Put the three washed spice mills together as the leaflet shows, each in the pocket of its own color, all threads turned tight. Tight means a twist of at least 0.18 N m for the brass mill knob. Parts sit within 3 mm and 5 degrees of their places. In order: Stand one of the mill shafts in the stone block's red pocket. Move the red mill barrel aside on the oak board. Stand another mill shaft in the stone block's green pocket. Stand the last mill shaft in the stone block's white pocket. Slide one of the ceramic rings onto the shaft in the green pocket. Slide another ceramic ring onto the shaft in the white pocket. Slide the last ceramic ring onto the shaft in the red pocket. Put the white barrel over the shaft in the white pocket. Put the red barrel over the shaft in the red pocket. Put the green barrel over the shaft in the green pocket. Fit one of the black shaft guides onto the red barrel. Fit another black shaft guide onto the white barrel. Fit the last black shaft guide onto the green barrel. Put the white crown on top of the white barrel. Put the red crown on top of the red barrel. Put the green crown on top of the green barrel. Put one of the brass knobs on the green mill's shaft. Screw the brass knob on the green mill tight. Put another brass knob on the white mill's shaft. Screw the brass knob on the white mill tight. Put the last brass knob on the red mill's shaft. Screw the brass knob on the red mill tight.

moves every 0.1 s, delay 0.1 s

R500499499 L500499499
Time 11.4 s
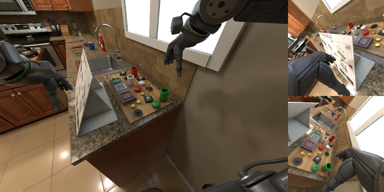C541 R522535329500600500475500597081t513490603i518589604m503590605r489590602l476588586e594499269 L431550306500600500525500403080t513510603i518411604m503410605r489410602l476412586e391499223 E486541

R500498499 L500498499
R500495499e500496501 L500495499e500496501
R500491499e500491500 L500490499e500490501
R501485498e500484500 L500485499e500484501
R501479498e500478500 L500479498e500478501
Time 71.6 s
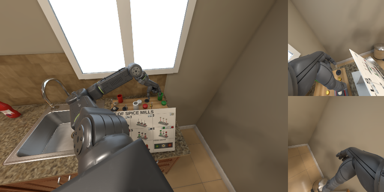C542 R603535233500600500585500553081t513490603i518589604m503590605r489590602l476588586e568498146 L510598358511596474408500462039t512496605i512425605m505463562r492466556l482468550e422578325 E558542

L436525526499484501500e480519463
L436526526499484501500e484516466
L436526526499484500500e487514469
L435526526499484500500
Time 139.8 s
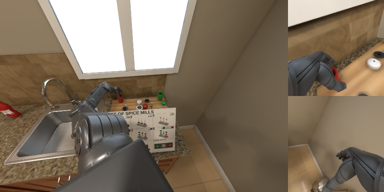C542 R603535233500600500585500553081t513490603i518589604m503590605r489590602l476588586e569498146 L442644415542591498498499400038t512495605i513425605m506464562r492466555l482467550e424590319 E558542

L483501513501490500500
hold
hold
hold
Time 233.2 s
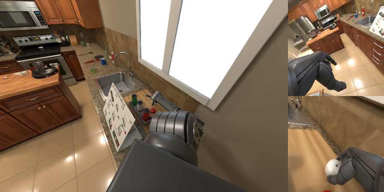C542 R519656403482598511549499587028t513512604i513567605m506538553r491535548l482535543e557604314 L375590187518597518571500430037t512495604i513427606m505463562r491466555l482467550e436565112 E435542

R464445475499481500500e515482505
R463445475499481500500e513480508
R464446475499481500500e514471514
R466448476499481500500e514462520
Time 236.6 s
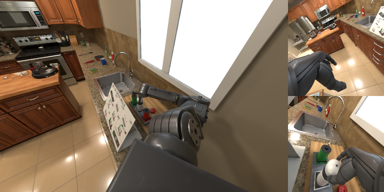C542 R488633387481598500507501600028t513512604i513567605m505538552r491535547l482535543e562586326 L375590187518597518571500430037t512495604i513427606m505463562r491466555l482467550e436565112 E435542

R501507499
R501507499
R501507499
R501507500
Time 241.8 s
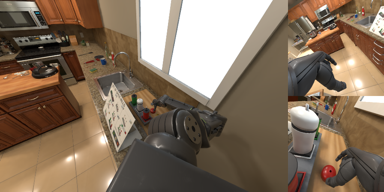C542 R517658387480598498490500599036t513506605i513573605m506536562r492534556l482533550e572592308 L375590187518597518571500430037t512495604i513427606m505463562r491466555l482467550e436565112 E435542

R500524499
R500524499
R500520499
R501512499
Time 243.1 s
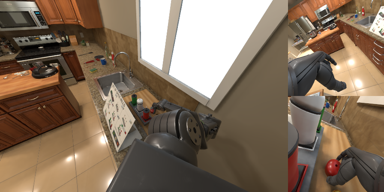C542 R517667387480598498490500599031t513509605i513568605m506536562r492534556l482533550e569597308 L375590187518597518571500430037t512495604i513427606m505463562r491466555l482467550e436565112 E435542

Rt501512499i501488499m500500498r500500498l500500498
Rt501520497i502481497m500500497
Rt501521496i502480496r500500497
Rt501523495i502478495m500500497l501500498
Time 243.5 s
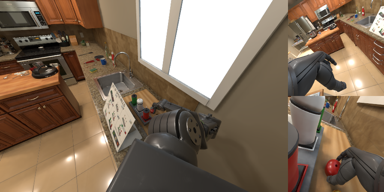C542 R517667387480598498490500599028t513511605i513566605m506537560r492534554l482533549e569597308 L375590187518597518571500430037t512495604i513427606m505463562r491466555l482467550e436565112 E435542

Rm500500497r500500498
Rr500500498l501500498
Rt501522496m500500497r500500498l500500498
hold
Rm500500498r500500498l500500498
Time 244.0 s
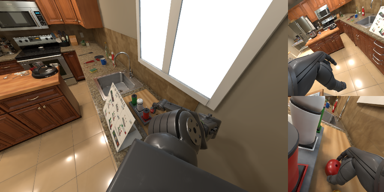C542 R517667387480598498490500599027t513512604i512566605m506537556r492534551l483533546e569597308 L375590187518597518571500430037t512495604i513427606m505463562r491466555l482467550e436565112 E435542

R501498500
R501491500m500501498r500500498l500501498
R500481499
R499467496
R497455492500499500500r500501499l500501499
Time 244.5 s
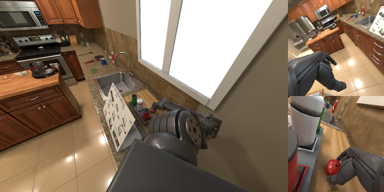C542 R517665387480598498490500599028t513511604i512566605m506537553r492534549l482534544e570596307 L375590187518597518571500430037t512495604i513427606m505463562r491466555l482467550e436565112 E435542

R493446484500498500500e515490485
R489441476500497500500e510502476
R486439470500496500500e504513471
R485438467500495500500i503478495r499501499e499517473
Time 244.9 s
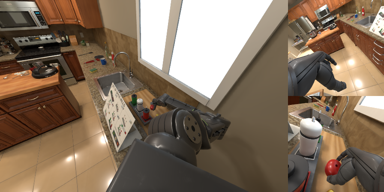C542 R515650383480598497488500599028t513511604i512566605m506538553r492534548l482535543e574593304 L375590187518597518571500430037t512495604i513427606m505463562r491466555l482467550e436565112 E435542

R485439467500495500500e498514479
R486442468500496500500
R488453473500496500500
R490466478
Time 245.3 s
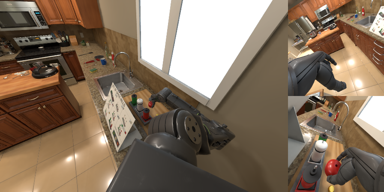C542 R511630373480598497484500599028t513511604i512566605m506538553r491535547l482535543e574597296 L375590187518597518571500430037t512495604i513427606m505463562r491466555l482467550e436565112 E435542

R493485485499498500500
R496499491
R498506495499499500500
hold
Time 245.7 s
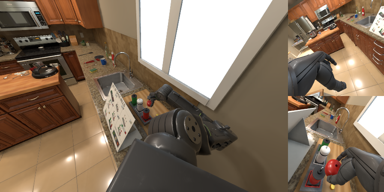C542 R508623367480598496481500598028t513511604i512566605m506538553r491535547l482535543e575596295 L375590187518597518571500430037t512495604i513427606m505463562r491466555l482467550e436565112 E435542

hold
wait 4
R501500501
hold
hold
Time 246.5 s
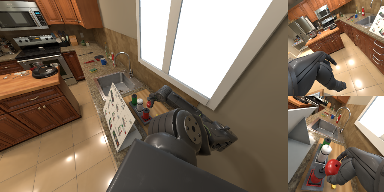C542 R508624367480598496481500598028t513511604i512566605m506538553r491535547l482535543e575597295 L375590187518597518571500430037t512495604i513427606m505463562r491466555l482467550e436565112 E435542

hold
R495500499
R488500498
R483500497
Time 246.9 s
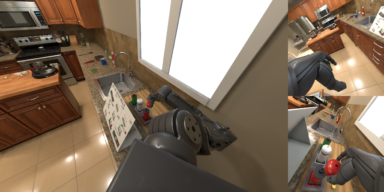C542 R507624367480598496481500598028t513511604i512566605m506538553r491535547l482535543e575597295 L375590187518597518571500430037t512495604i513427606m505463562r491466555l482467550e436565112 E435542

R482500497501500500500
R487506498
R493512498
R498516499500500500500
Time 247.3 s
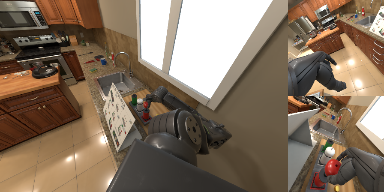C542 R502625366481598497481500598028t513511604i512566605m506538553r491535547l482535543e573598298 L375590187518597518571500430037t512495604i513427606m505463562r491466555l482467550e436565112 E435542

R500517499
R501512500
hold
hold
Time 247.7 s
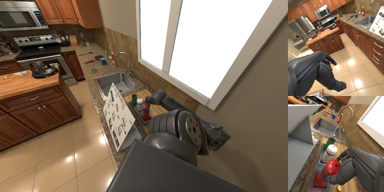C542 R501630366481598496481500598028t513511604i512566605m506538553r491535547l482535543e572600297 L375590187518597518571500430037t512495604i513427606m505463562r491466555l482467550e436565112 E435542

hold
Rt500522495r500501500
hold
R501501500
R501503500
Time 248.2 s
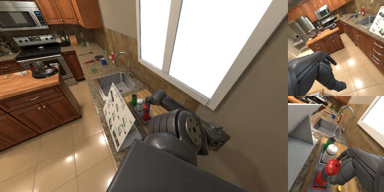C542 R501630366481598496481500598028t512511604i512566605m506538553r491536547l482535543e572600296 L375590187518597518571500430037t512495604i513427606m505463562r491466555l482467550e436565112 E435542

R501506500
R501507500
R501508500
R500508500
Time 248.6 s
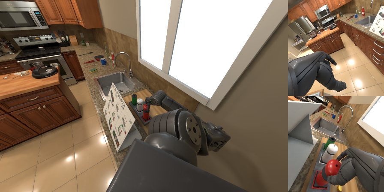C542 R501632366481598496481500598028t511512604i512566605m506538553r491536547l482535543e571601296 L375590187518597518571500430037t512495604i513427606m505463562r491466555l482467550e436565112 E435542

R500508500
R500507500
R501507500
R501507500
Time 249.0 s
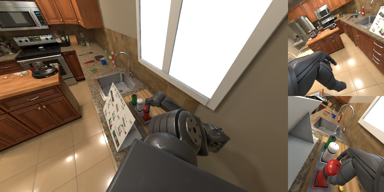C542 R501634366481598496481500598028t511511604i512566605m506538553r491536547l482535543e571601295 L375590187518597518571500430037t512495604i513427606m505463562r491466555l482467550e436565112 E435542

R501507500
Rt502522496
hold
hold
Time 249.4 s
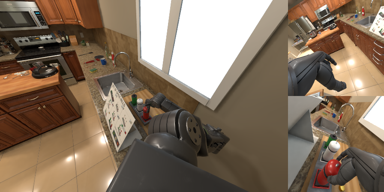C542 R501637366481598496481500598028t511511604i512566605m506538553r491536547l482535543e571602295 L375590187518597518571500430037t512495604i513427606m505463562r491466555l482467550e436565112 E435542

hold
Rt501513498i501488498
Rt500501500i500499500
Rt500499500i500501500
Rt500498500i500501500
Rt500498500i500502500
Rt500498500i500502500
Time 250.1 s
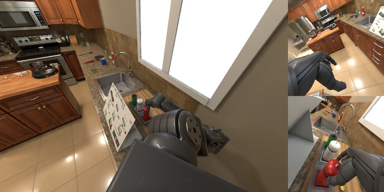C542 R501637366481598496481500598032t511509604i512568605m506538553r491536547l482535543e571602295 L375590187518597518571500430037t512495604i513427606m505463562r491466555l482467550e436565112 E435542

Rt500496500i500505500m500499503r500499502l500499502
Rt501497500i500503500m500500505r500499503l500499504
Rm500500505r500497504
Rt501500500m500500505r500499505
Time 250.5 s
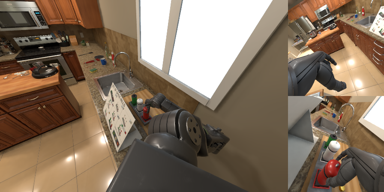C542 R501637366481598496481500598036t512506604i512572605m506537557r492535550l482534545e571602295 L375590187518597518571500430037t512495604i513427606m505463562r491466555l482467550e436565112 E435542

Rm500500504l501499503
Rm500500503r500501503
Rm500500502r500500502
Rl500500502
Rr500500501
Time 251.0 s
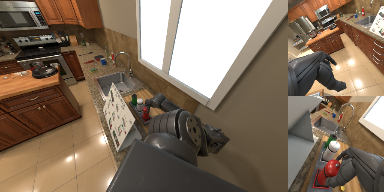C542 R501637366481598496481500598036t512506604i512572605m506537562r492534555l482533549e571602295 L375590187518597518571500430037t512495604i513427606m505463562r491466555l482467550e436565112 E435542

hold
R501499500
R501492500
R502484499
R506477497500499500500e509489503
R514475495500498500500
